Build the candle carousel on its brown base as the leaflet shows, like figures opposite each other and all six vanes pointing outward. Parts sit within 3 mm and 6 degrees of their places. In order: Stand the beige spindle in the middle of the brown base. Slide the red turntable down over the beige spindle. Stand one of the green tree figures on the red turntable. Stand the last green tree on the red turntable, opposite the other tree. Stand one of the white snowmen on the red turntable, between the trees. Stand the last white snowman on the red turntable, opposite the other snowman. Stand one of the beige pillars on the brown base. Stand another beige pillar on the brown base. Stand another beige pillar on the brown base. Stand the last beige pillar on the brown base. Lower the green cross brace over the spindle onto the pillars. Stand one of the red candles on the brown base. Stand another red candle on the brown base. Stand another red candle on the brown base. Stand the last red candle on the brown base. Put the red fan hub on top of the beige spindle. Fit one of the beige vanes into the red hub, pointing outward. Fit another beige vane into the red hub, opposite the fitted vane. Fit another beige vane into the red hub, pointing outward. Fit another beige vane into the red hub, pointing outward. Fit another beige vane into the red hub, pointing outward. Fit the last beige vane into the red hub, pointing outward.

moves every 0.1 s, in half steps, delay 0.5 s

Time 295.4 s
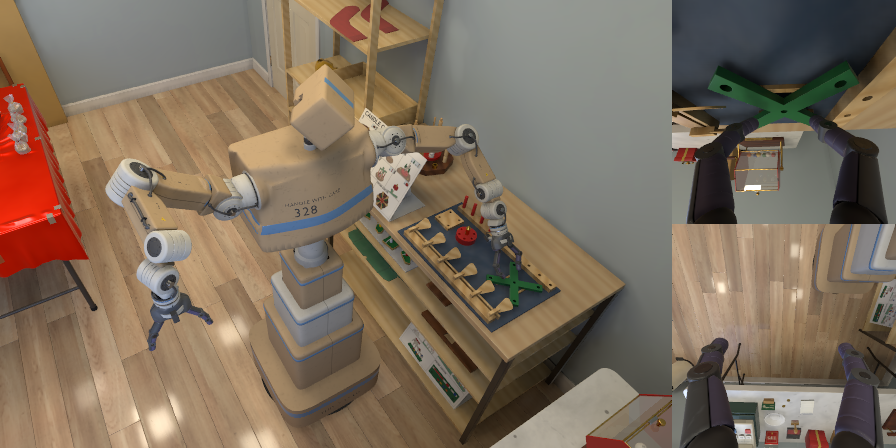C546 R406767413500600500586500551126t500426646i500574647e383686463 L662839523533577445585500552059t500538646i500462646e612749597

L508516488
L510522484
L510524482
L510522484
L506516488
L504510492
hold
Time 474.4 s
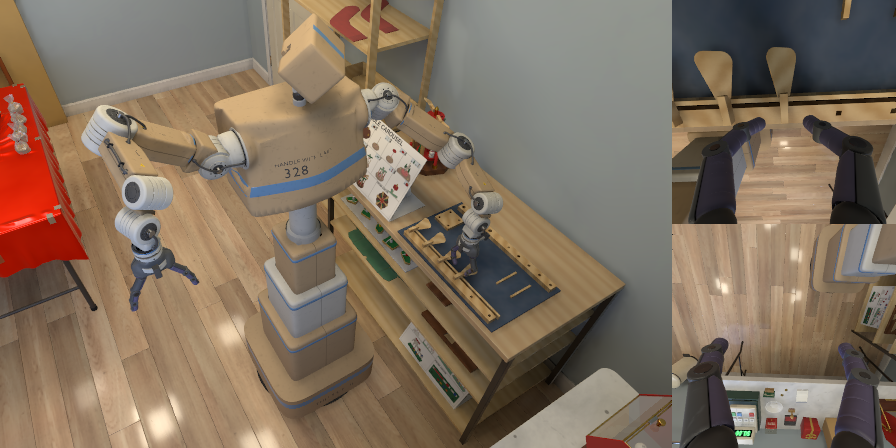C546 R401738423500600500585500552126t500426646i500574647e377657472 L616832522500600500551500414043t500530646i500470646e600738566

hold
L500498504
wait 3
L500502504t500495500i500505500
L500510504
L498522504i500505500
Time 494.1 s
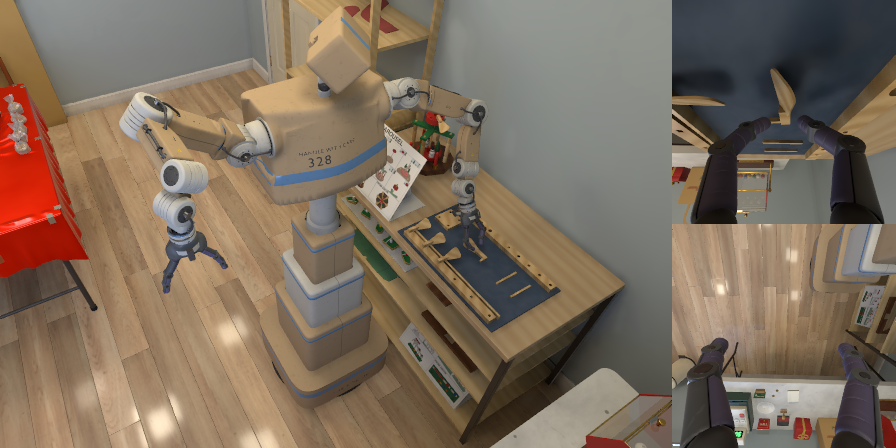C546 R417738435500600500586500551126t500426646i500574647e394657484 L638841558533584457578501562030t500524646i500477647e620731614

hold
hold
hold
L500502500t500498499i500503499
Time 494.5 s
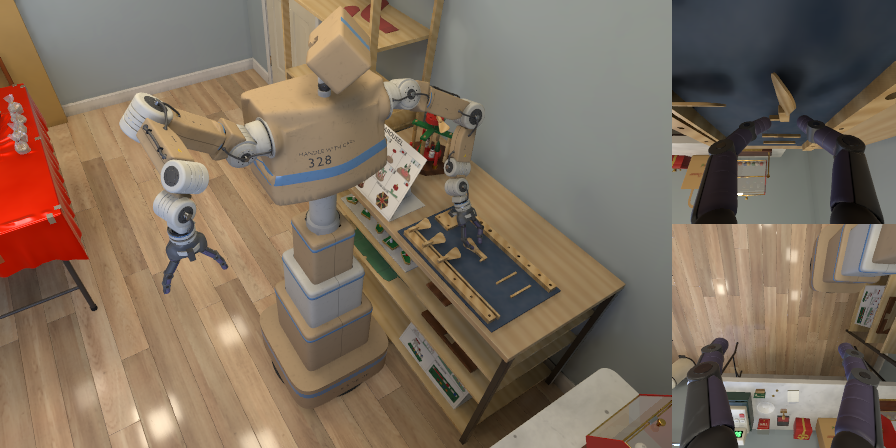C546 R417738435500600500586500551126t500426646i500574647e394656484 L638841559539579453577500563030t500523646i500477647e618734615

L502506496t500495499i500508498
L506510492t500498499i500503499
L508514490t500495499i500507498
L510518488t500501501i500497501
L510518488t500502501
L508514490
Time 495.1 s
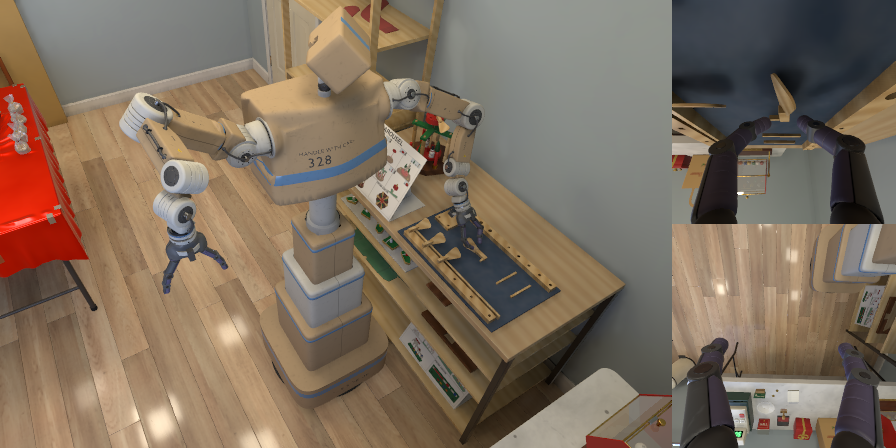C546 R417738435500600500586500551126t500426646i500574647e394657484 L638842558539579453577500563029t500523646i500478647e618735615

L506512492
L504508496
L502504498
hold
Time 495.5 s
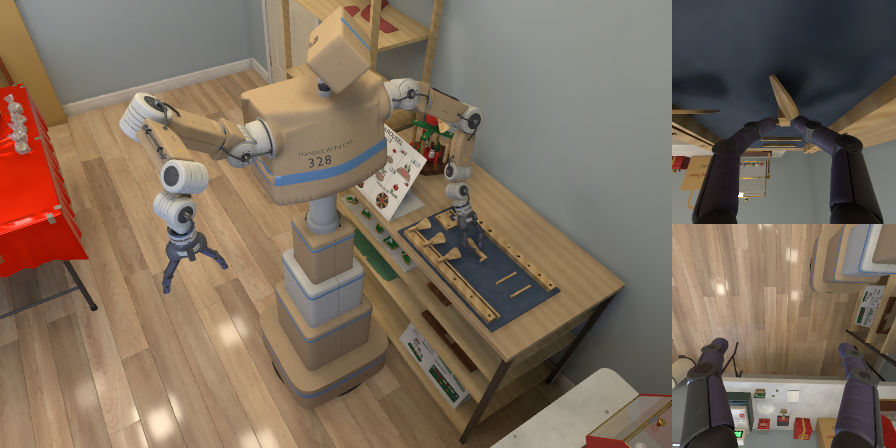C546 R417738435500600500586500551126t500426646i500574647e394657484 L640845556539579452578500563018t500519645i500484645e617738613

hold
hold
hold
hold
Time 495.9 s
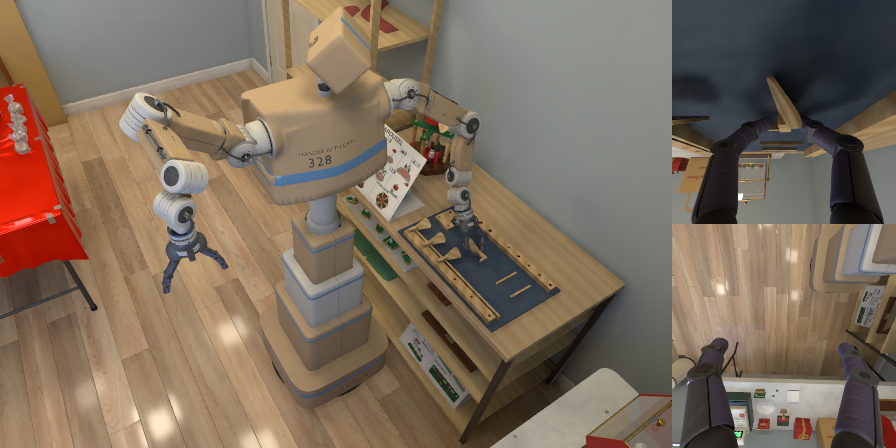C546 R417738435500600500586500551126t500426646i500574647e394657484 L641848554539579452577500563025t500522646i500480646e616741610

Lt500495500i500505500
hold
Lt500495500
Lt500495500i500505500
Lt500495500i500505500
Lt500495500
Lt500497499i500503499
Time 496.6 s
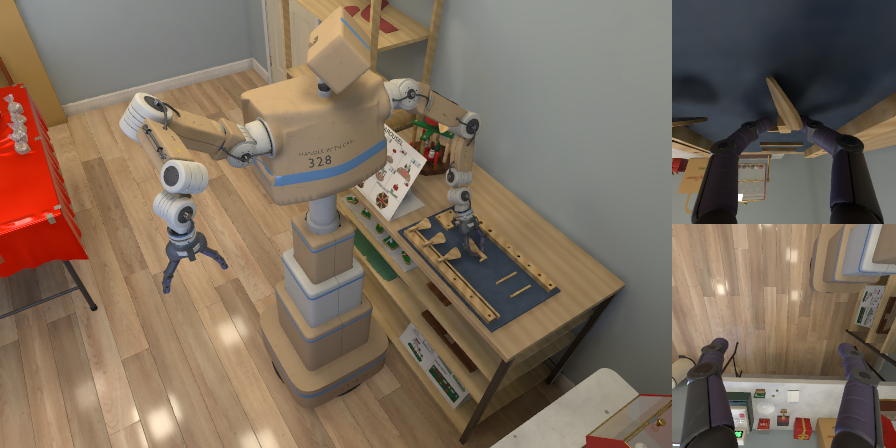C546 R417738435500600500586500551126t500426646i500574647e394657484 L641848554539579453577500563024t500521646i500480646e616741610

Lt500494497i500508496
L498500500t500491496i500514494
Lt500493497i500510496
Lt500494497i500507497
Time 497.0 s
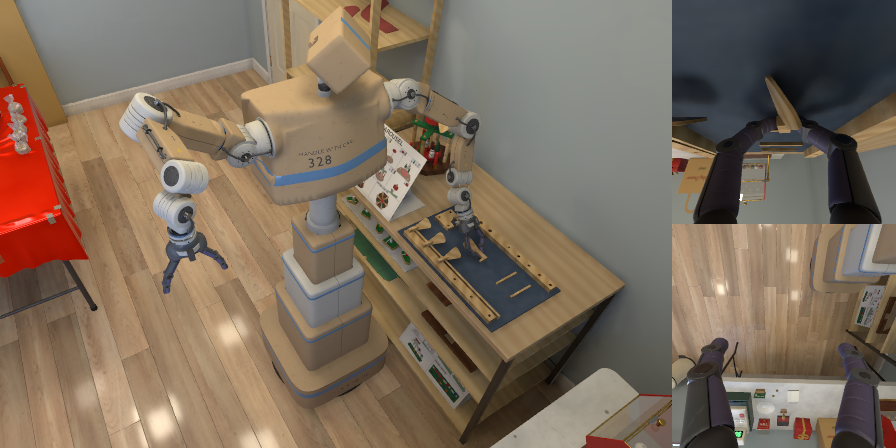C546 R417738435500600500586500551126t500426646i500574647e394657484 L641848554539579453577500563013t500516647i500485647e616741610

Lt500493497i500509496
Lt500492497i500510496
Lt500495498i500506498
Lt500494498i500507498
L500496502t500495498
L500490502t500496499i500505498
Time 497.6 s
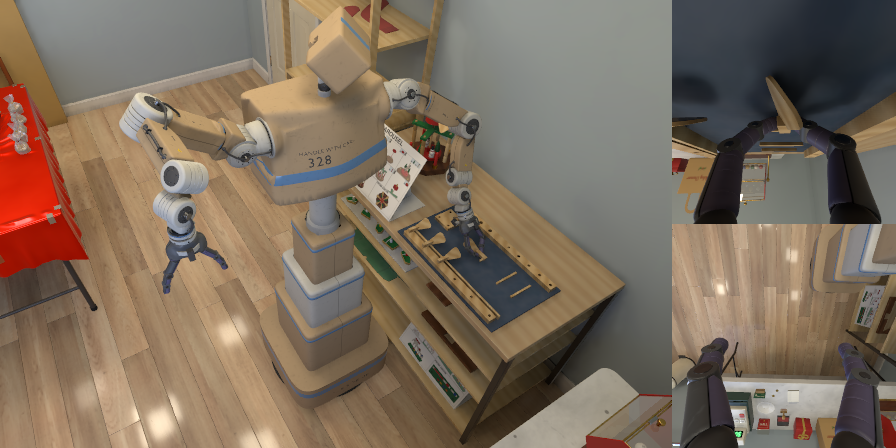C546 R417738435500600500586500551126t500426646i500574647e394657484 L641848554539579453577500563011t500515646i500487646e616741610

L500480502
L500472500500496502500i500506498
L500468500504490504500
L498470498506482506500
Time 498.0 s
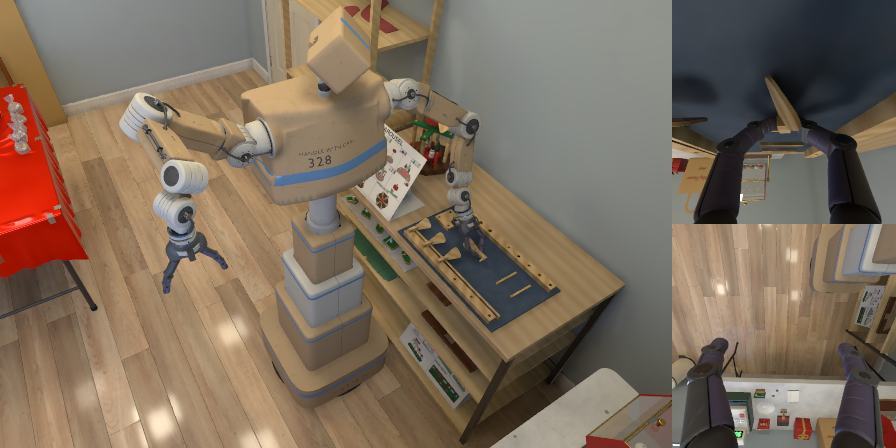C546 R417738435500600500586500551126t500426646i500574647e394657484 L641848554539579453577500563012t500515646i500486646e616741610

L500474498508474508500t500495498
L500482498510470512500t500496498e514482482
L500486500510468512500t500495498e512486478
L500488498510466514500e508494478
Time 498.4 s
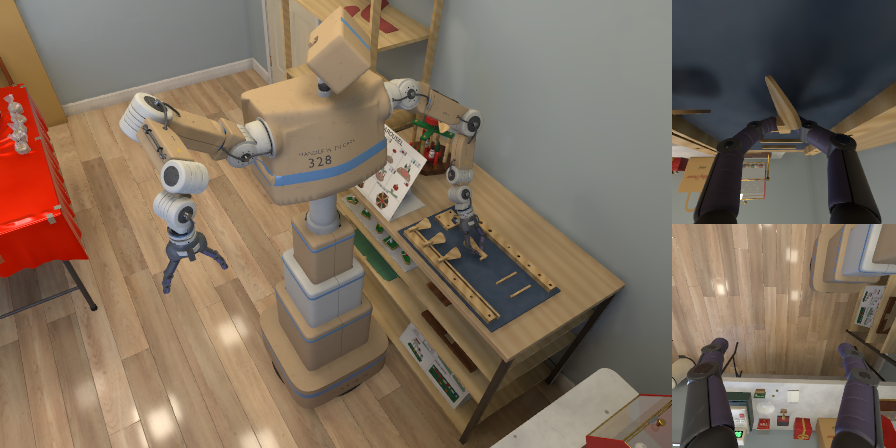C546 R417738435500600500586500551126t500426646i500574647e394657484 L641845554539579453577500564012t500515646i500486646e617738611

L500488498510464514500i500508497
L502490498510464516500t500494498i500510496
L502490498508464516500t500493497i500511495
L500492500508464516500t500492497i500512495
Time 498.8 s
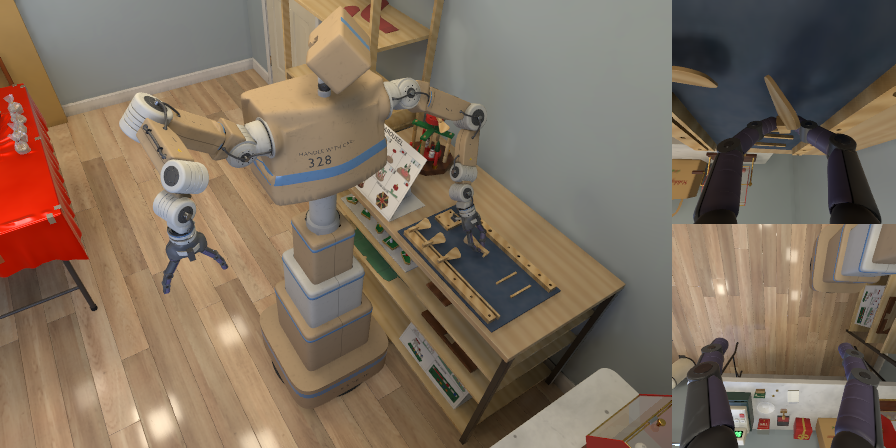C546 R417738435500600500586500551126t500426646i500574647e394657484 L641841554541584464566501576012t500515646i500486646e619734611

L502492500506464516500t500491497i500513495
L502492498506466518500
L502492498504464518500
L500492498502464518500t500492497i500512496
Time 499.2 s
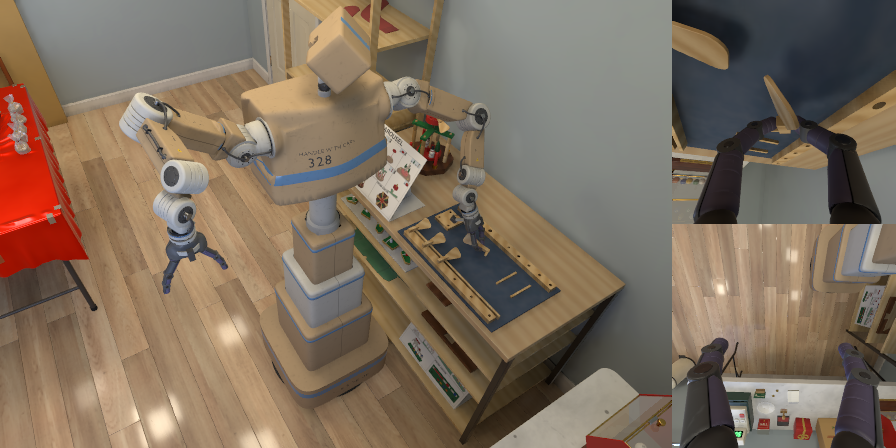C546 R417738435500600500586500551126t500426646i500574647e394656484 L642839554539590479545501589012t500515646i500486646e620733607

L502492502502464516500t500493497i500511496
L502492500502466518500t500496499i500506498
L502494500500466518500t500497499
L500496500498466516500
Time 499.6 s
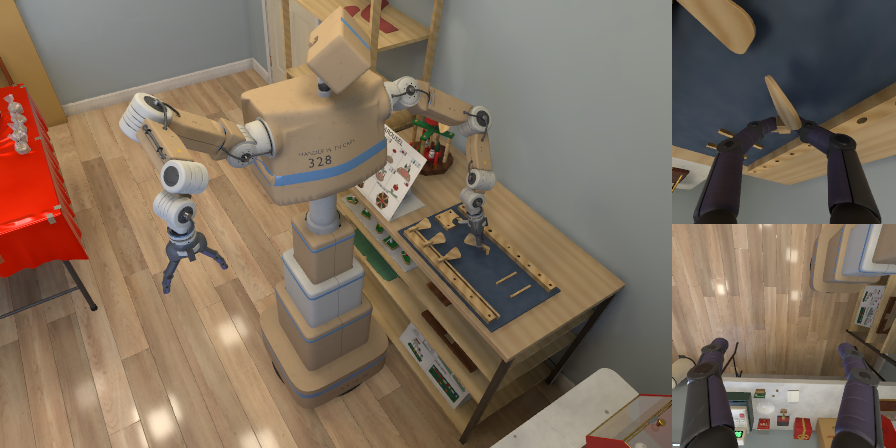C546 R417738435500600500586500551126t500426646i500574647e394656484 L642838554532594492522500598011t500514646i500487646e621734601

L502494502496464516500i500506498
L502494502496466516500t500496498
L502494502496466516500
L502496500494464516500
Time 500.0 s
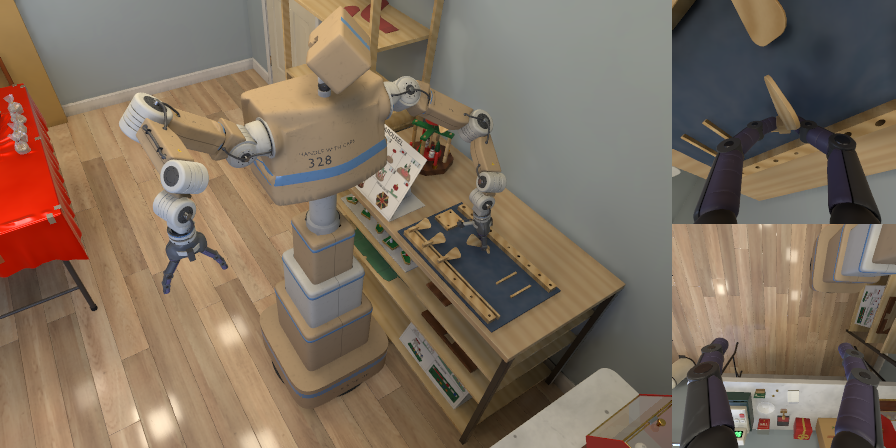C546 R417738435500600500586500551126t500426646i500574647e394656484 L642837554521598501496500600011t500514646i500486646e621735596

L502496502492464516500
L500496504492466516500
L500496504492466514500
L502496502490466512500
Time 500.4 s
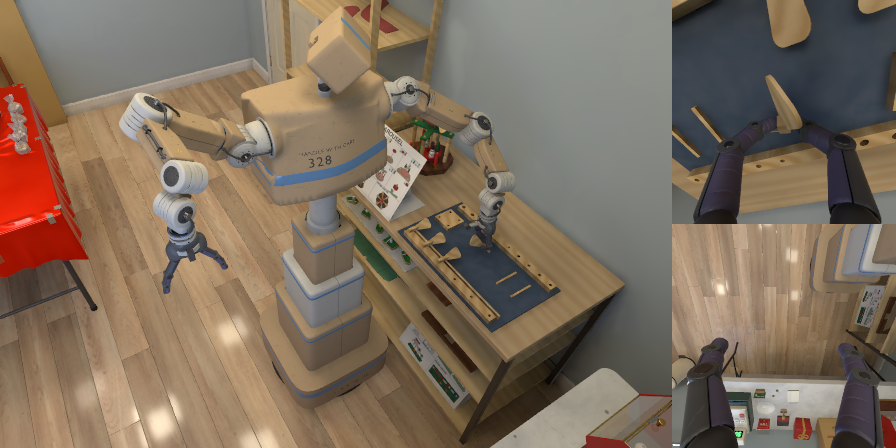C546 R417738435500600500586500551126t500426646i500574647e394656484 L642836554509600502472500596012t500515646i500486646e620735594

L502498502488466512500
L500498504488466512500
L500498504488464512500
L500498504486466512500
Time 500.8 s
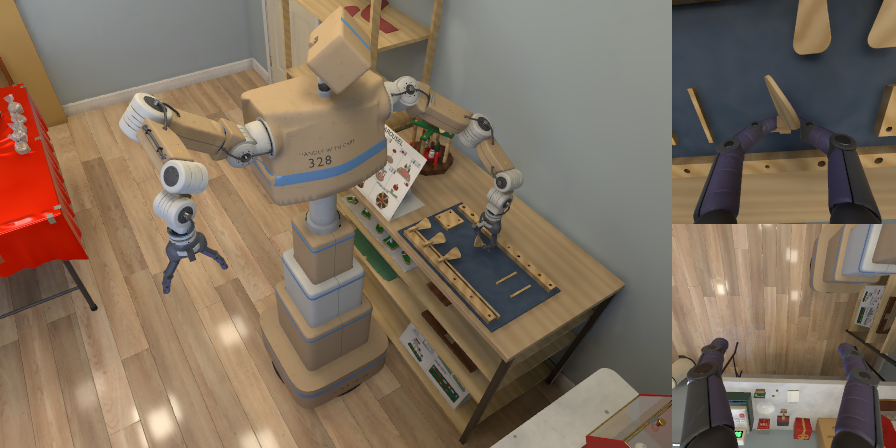C546 R417738435500600500586500551126t500426646i500574647e394656484 L642836553497600499449500586012t500515646i500486646e620736592

L500498504486466510500
L498498504486464508500
L498498502484466508500
L500500504484466508500e495500536
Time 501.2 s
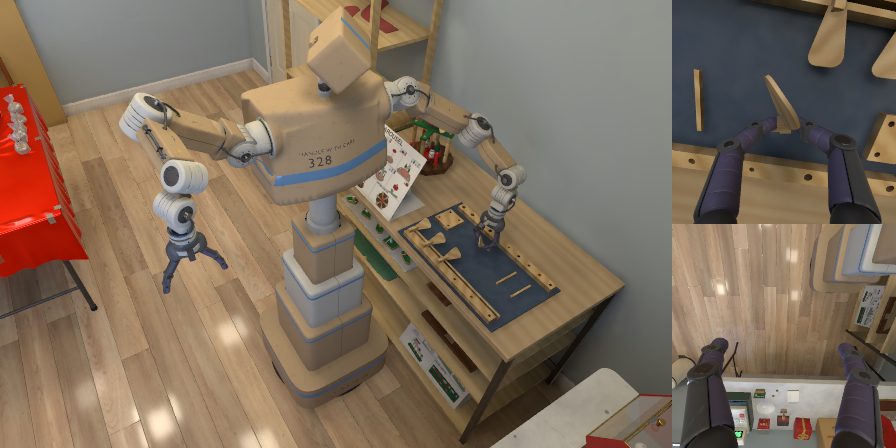C546 R417738435500600500586500551126t500426646i500574647e394657484 L643836553490599490430500571012t500515646i500486646e620737594

L500500504484464506500t500495499
L498500502482464504500
L498500502482466504500t500494498i500508497
L498502504482466504500t500493497i500510496
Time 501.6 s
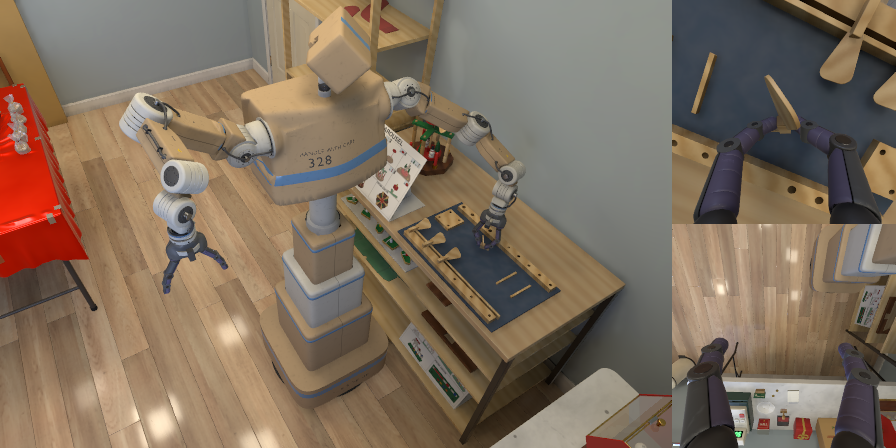C546 R417738435500600500586500551126t500426646i500574647e394656484 L643836553486597478414500551012t500515646i500486646e619738599

L498502504482466502500i500511496
L498502504482466500500t500492497i500513495
L498502502482466498500t500491496i500514494
L496504502482464498500t500492497i500512495
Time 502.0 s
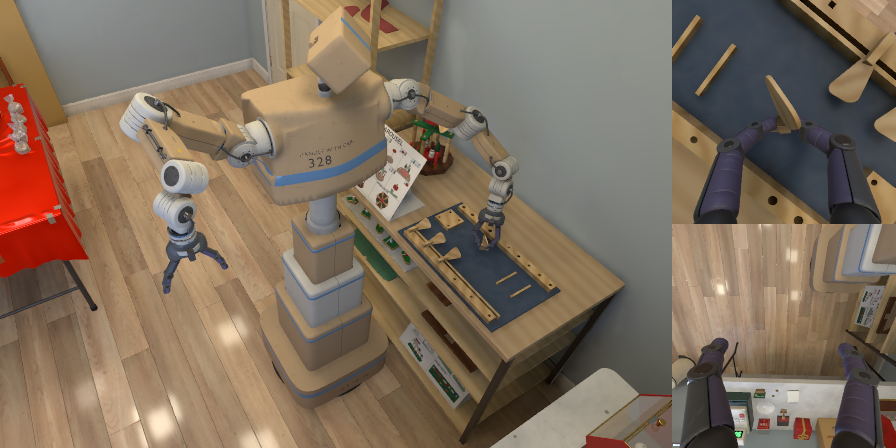C546 R417738435500600500586500551126t500426646i500574647e394657484 L643837553489593464404500528012t500515646i500486646e618738608

L496504502482464498500t500491496i500514494
L496504502482464496500
L496504502482464496500
L496506502484466494500
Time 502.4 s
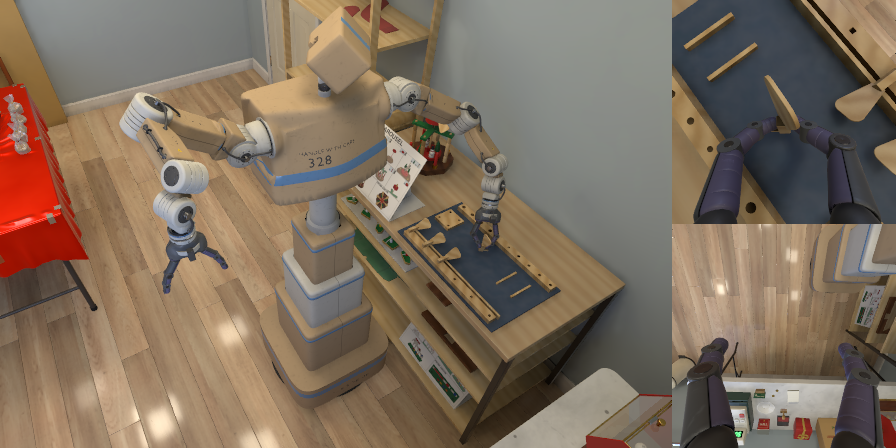C546 R417738435500600500586500551126t500426646i500574647e394657484 L643837553497588452400499505011t500514646i500486646e614739617

L498506502484468494500e468524519
L496508502486470494500t500492497i500512495
L496506502490476494500t500493498i500511496
L498502502494484494500t500495498i500509496
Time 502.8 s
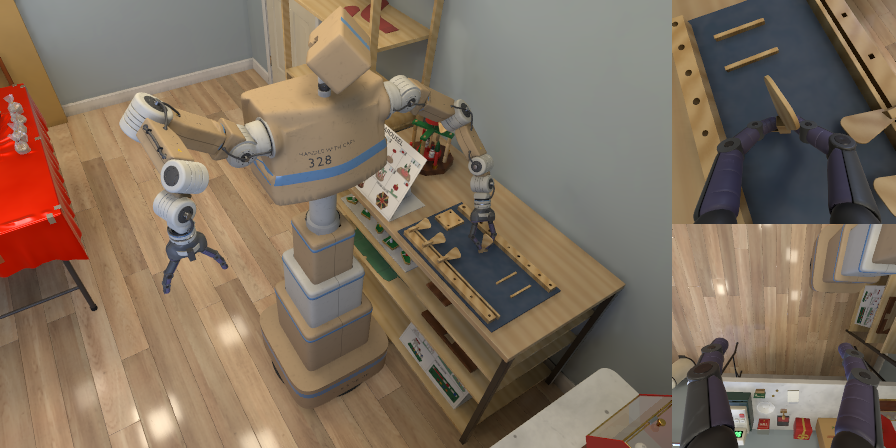C546 R417738435500600500586500551126t500426646i500574647e394657484 L643839553512581443402500480011t500514646i500487646e609742624

L498500502496492496500t500497499i500506498
L498500500498496498500
Li500505498
hold
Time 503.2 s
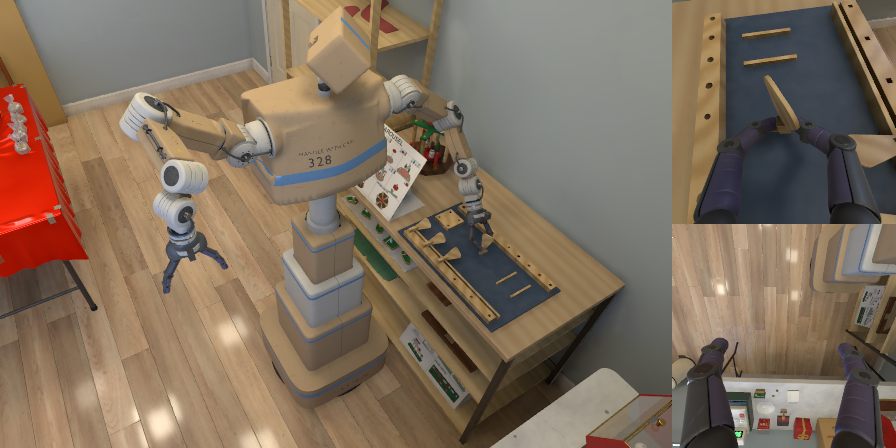C546 R417738435500600500586500551126t500426646i500574647e394657484 L644840553528574439409499458011t500514646i500487646e603747629

hold
hold
hold
hold
